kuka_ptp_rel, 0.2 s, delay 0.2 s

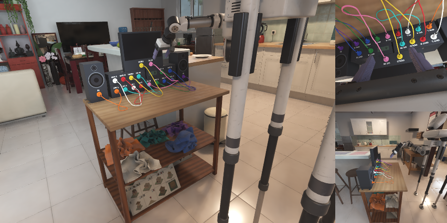R joints 60 106 -81 123 71 -71 70, 777 26 1073, 65 1 -76, -1 100 0, 80. Torso joints 657. Base. Camera -242 671 1209, 77 -51 -39, -57 -82 -5

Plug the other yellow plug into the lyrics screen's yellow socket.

PTP_REL {A1 0.01, A2 0.03, A3 0.04, A4 0.05, A5 0.01, A6 -0.02, A7 0.03}
